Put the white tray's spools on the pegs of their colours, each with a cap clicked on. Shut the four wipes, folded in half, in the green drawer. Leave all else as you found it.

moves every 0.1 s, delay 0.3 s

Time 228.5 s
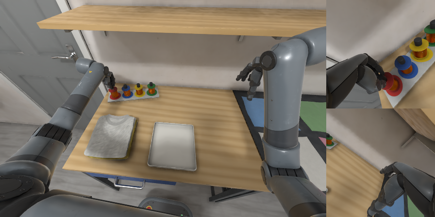C549 R579577345500600500515500599096t517487622i529606623m506607625r482607621e586601270 L414626408500600500491500400013t516467623i525438624m506438624r486457557e408591296 E509549

L500502500
L500502500
hold
L500501500
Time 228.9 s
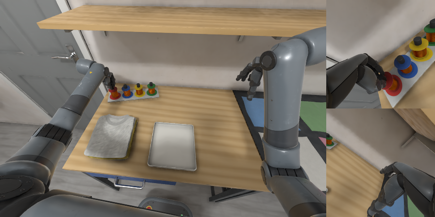C549 R579577345500600500515500599096t517487622i529606623m506607625r482607621e586601270 L414627408500600500491500400013t517467623i525438624m506438624r486457557e409591295 E509549

L500502500
L500502500
L500502500
hold
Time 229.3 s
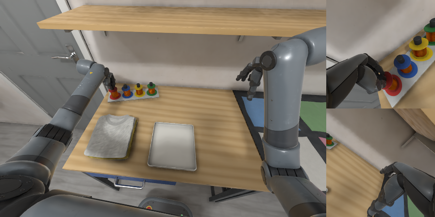C549 R579577345500600500515500599096t517487622i529606623m506607625r482607621e586601270 L414627408500600500491500400013t517467623i525438624m506438624r486457557e409591295 E509549

L500500500t502479493i499511497m500510496
Lt503478492i499512496m500511495
hold
hold
hold
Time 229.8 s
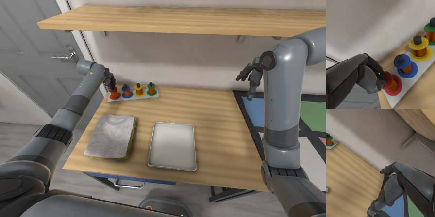C549 R579577345500600500515500599096t517487622i529606623m506607625r482607621e586601270 L414628408500600500491500400013t516467623i525438624m506438624r486457557e409592296 E509549

hold
Lt502480493i499511497m500510496
L500503500t502482494i499510497m500509496
L500506500
L500508500t502479493i499511496m500510496
L500509500t503476491i499513495m500511495
L500510500t503473489i499514495m500513494
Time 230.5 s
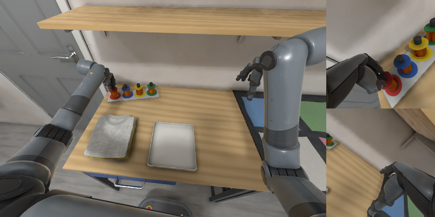C549 R579577345500600500515500599096t517487622i529606623m506607625r482607621e586601271 L414628408500600500491500400013t517468623i525438624m506439624r486457557e409592296 E509549

L500511500m500512494
L499512500
hold
L499513500
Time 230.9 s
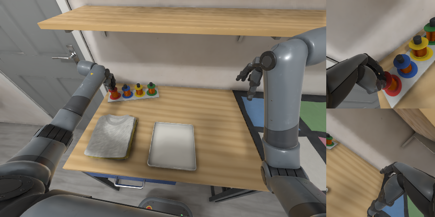C549 R579577345500600500515500599096t517487622i529606623m506607625r482607621e586602271 L414628408500600501491501400012t516468623i525439624m506439623r486457557e409592296 E509549

hold
L499514500
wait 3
L499515500
hold
hold
L499514500
L499511500
L499508500
L499505500
L500502500
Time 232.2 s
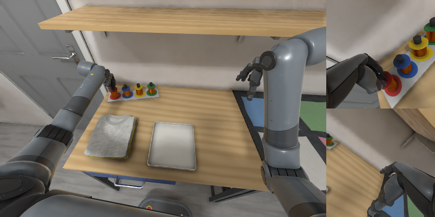C548 R578577345500600501515499599096t517487622i529606623m506607625r482607621e586602271 L414628409500600502491502400012t516467623i525439624m506439623r486457557e409592296 E509549

L500500500
L500497500
L500496500
L500495500t503476490i499512495m500511495
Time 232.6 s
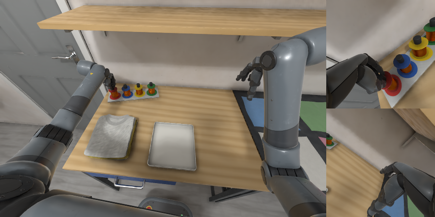C549 R579577345500600500515500599096t517487622i529606623m506607625r482607621e586601271 L414628408500600500491500400012t516467623i525438624m506439623r486457557e409592295 E509549

Lt504473488i499513495m500512494
hold
L500496500
Lt504473489m500513494
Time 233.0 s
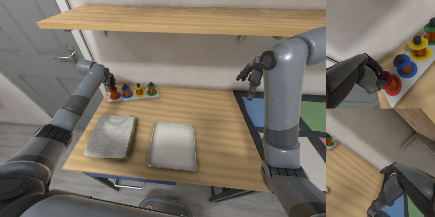C549 R579577345500600500515500599096t517487622i529606623m506607625r482607621e586601270 L415628407500600500491500400012t516467623i525438624m506438624r486457557e409592295 E509549

hold
L500497500
hold
hold
L500499499
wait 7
Lt502478492i499511496m500510495
Lt501491498i500504499m500504499
Lt500501500i500499500m500499500
Lt500501500i500499500
Lt500502500i500499500m500498500
Lt500502500i500498500m500498500
Lt500506500i500495500m500495500r500500501
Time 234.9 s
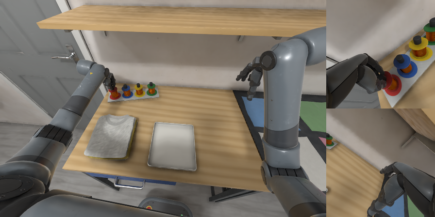C549 R579577345500600500515500599096t517487622i529606623m506607625r482607621e586601270 L414628407500600500491500400015t517469623i525436624m506437624r486457557e409592295 E509549

Lt500508500i501492500m500492500r500501505
Li501494500m500494500
Li500498500m500497500r500501505
Lr500501505
Lr500501504
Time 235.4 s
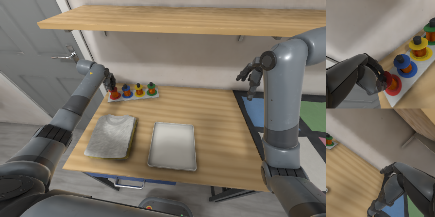C549 R579577345500600500515500599096t517487622i529606623m506607625r482607621e586601270 L414628407500600500491500400023t516473623i525433624m506433624r486457557e409592295 E509549

Lr500501503
Lr500501502
hold
L500499500t500502500i500498500m500498500
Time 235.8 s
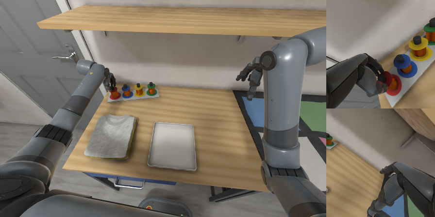C549 R579577345500600500515500599096t517487622i529606623m506607625r482607621e586601270 L414628407500600500491500400032t516478623i526429624m506429624r487459565e409592295 E509549

L500491501
L501480500t500503500i500497500m500497500
L506474492t500504500i500496500m500497500
L513475482500501500500t501503500i500497500
L520482473500503500500t501503500i500497500m500497500
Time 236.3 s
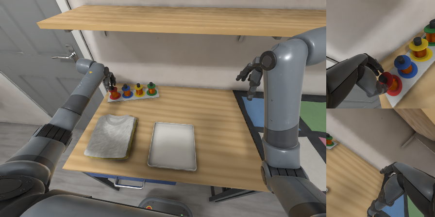C549 R579577345500600500515500599096t517487622i529606623m506607625r482607621e586601270 L415625408500600500491500400035t516479623i526427624m506427624r487460567e409591295 E509549

L525490467499503499500i500498500
L527495465499503499500t500503500i500497500m500497500
L528496464499503500500
L527495464499503500500t500503500i500497500m500497500
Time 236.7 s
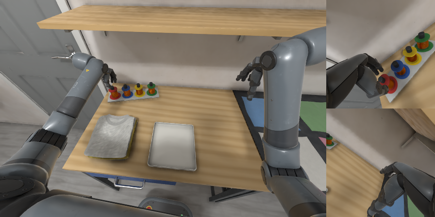C549 R579577345500600500515500599096t517487622i529606623m506607625r482607621e586601270 L421616399500600501489501401042t517483623i526424625m506424624r487460567e405593292 E509549

L527495464499503500500
L526494465500503500500t500502500i500498500m500498500
L526493465500503500500t500502500i500498500m500498500
L526492464499503499500t500502500
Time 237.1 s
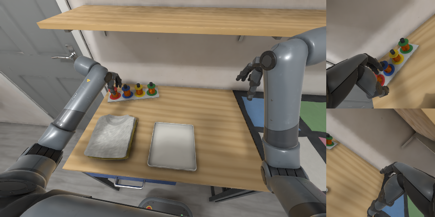C549 R579577345500600500515500599096t517487622i529606623m506607625r482607621e586601270 L431614386500600500485500401047t517485623i526421625m506421624r487460567e403599282 E509549

L527491464
L526491464499502500500t500502500i500498500m500498500
L526492464499503500500
L526492464t500502500i500498500m500498500
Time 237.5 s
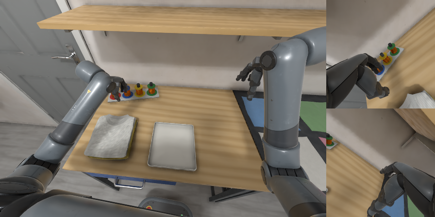C549 R579577345500600500515500599096t517487622i529606623m506607625r482607621e586601270 L444610369500600500481501402052t517488623i527419625m506418624r487460567e401603275 E509549

L526491465499502500500
L525492467500502500500t500502500i500498500m500498500
L522493471500502500500
L517494477499502500500
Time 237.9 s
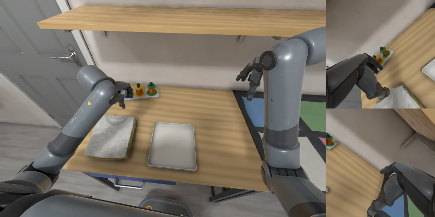C549 R579577345500600500515500599096t517487622i529606623m506607625r482607621e586601270 L455607354500600500478500403056t517489623i527417625m506417624r487460567e402606271 E509549

L512496483
L507498491
hold
hold
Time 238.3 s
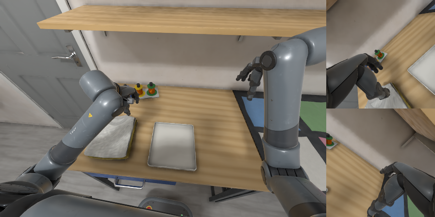C549 R579577345500600500515500599096t517487622i529606623m506607625r482607621e586601270 L463604342500600500475500403059t517491623i527415625m506415624r487460567e403607269 E509549

hold
B500500501
B498500505
B496500512
B493500520
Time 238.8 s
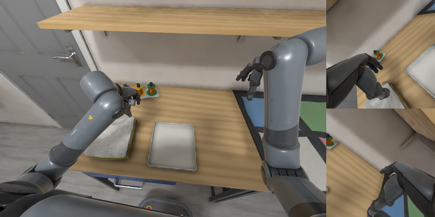C549 R579577345500600500515500599096t517487622i529606623m506607625r482607621e586601270 L465603341500600500475500403059t517491623i527415625m506415624r487460567e403607269 E509549

L499499498 B491500527
R498499500 L498499498 B489500533
B487499539
B485499545
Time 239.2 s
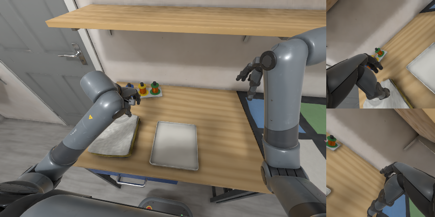C549 R579577345500600500515500599096t517487622i529606623m506607625r482607621e586601270 L465603341500600499475499403059t517491623i527415625m506415624r487460567e404607270 E509549

B483499550
B481499554
B479499560
R499499499 L499500499 B478499565
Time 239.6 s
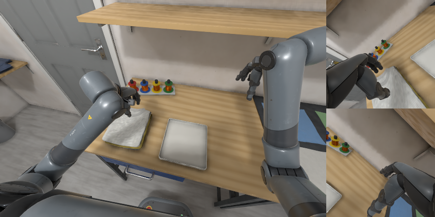C549 R578577345500600500515500599096t517487622i529606623m506607625r482607621e587601269 L464603341500600499475499403059t517491623i527415625m506415624r487460567e404607271 E509549

B476498570
R499500500 B474498574
B473498577
B473498579
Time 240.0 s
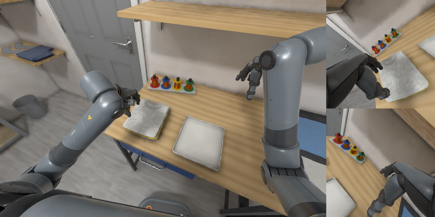C549 R578577345500600500515500599096t517487622i529606623m506607625r482607621e587601269 L464603341500600499475499403059t517491623i527415625m506415624r487460567e405607272 E509549

B472498582
B471497584
B471497586
B470497585
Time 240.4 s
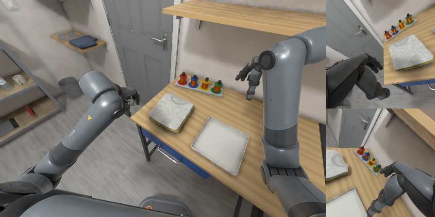C549 R578577346500600500515500599096t517487622i529606623m506607625r482607621e588601269 L464603341500600500475500403059t517491623i527415625m506415624r487460567e405607273 E509549

B470497584
B470497584
B471497584
B471497582
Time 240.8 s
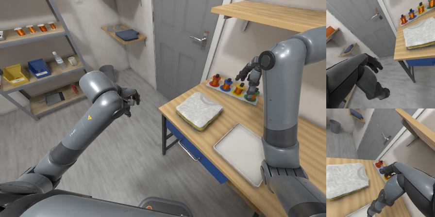C549 R578577345500600500515500599096t517487622i529606623m506607625r482607621e588601269 L464603341500600499475499403059t517491623i527415625m506415624r487460567e405607273 E509549

B472497581
B472497579
B473498576
B475498572
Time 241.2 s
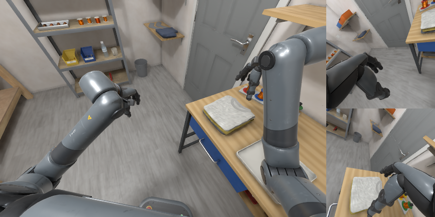C549 R578577345500600500515500599096t517487622i529606623m506607625r482607621e586601270 L464603341500600499475500403059t517491623i527415625m506415624r487460567e403607269 E509549

B476498569
B477498567
B479498561
B481498556
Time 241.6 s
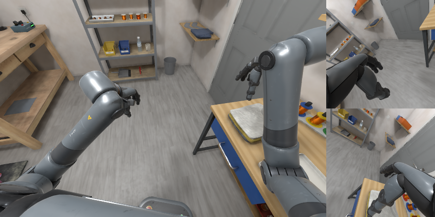C549 R578577346500600500515500599096t517487622i529606623m506607625r482607621e588601270 L464603341500600500475500403059t517491623i527415625m506415624r487460567e405607273 E509549

B482498551
R502500500 B484498545
L501500500 B486499539
B489499534
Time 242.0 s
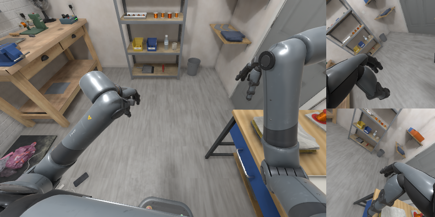C549 R578577345500600500515500599096t517487622i529606623m506607625r482607621e587601270 L464603341500600500475500403059t517491623i527415625m506415624r487460567e404607272 E509549

R501501500 B491499529
L501500501 B493499524
L501500501 B495499517
R501500499 B497499509
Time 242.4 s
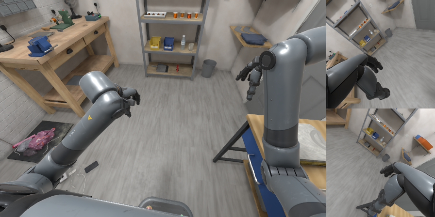C549 R578577345500600500515500599096t517487622i529606623m506607625r482607621e587601270 L464603341500600500475500403059t517491623i527415625m506415624r487460567e404607270 E509549

B497499504
R501500500 B492499501
B483499501
B472499499
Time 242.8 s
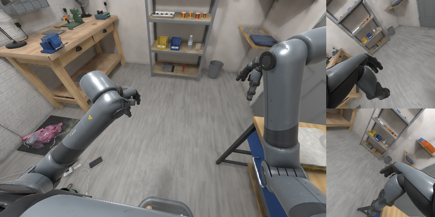C549 R579577345500600500515500599096t517487622i529606623m506607625r482607621e586601270 L465603341500600500475500403059t517491623i527415625m506415624r487460567e403607269 E509549

L499498496 B462499495
B454500491
B447500491
B440501491
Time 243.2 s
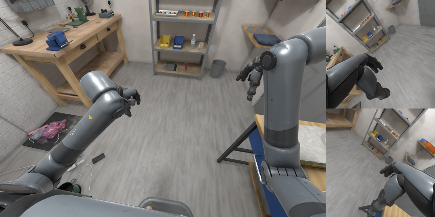C549 R579577345500600500515500599096t517487622i529606623m506607625r482607621e587601271 L464604340500600499475499403059t517491623i527415625m506415624r487460567e404607270 E509549

B436501493
B432501494
B432501496
B431502496
